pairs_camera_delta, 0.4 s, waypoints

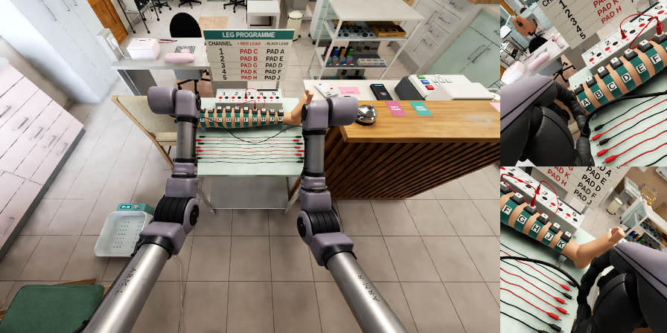R 229 -137 667, -2 52 86, 7 -85 52, 0, tips 15 35 108, 22 56 110, 5 45 63, -12 43 56, -28 40 51. L -228 -174 692, 3 52 85, 7 85 -52, 0, tips 15 -35 108, 22 -56 109, 5 -45 63, -12 -43 56, -28 -40 51. Base. Head 0 60. Camera 1579, 0 -50 -87

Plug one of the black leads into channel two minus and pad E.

R: position x=-10 y=-24 z=-41 rotation rx=-1.4 ry=-9.4 rz=+3.8 grip=-1 thumb thumb_x=+2 thumb_y=+8 thumb_z=-4 index index_x=-1 index_y=-8 index_z=-5 middle middle_x=+0 middle_y=+0 middle_z=+0 ring ring_x=+0 ring_y=+0 ring_z=+0 little little_x=+0 little_y=-1 little_z=+1 | L: position x=+11 y=-39 z=-33 rotation rx=-1.3 ry=+9.1 rz=-3.7 grip=-1 thumb thumb_x=+2 thumb_y=-9 thumb_z=-4 index index_x=-1 index_y=+8 index_z=-5 middle middle_x=+0 middle_y=+1 middle_z=+0 ring ring_x=+0 ring_y=+0 ring_z=+0 little little_x=+0 little_y=+1 little_z=+1 | base forward=+0 left=+0 turn_left=+0.0 | head pan=+0.2 tilt=+0.0
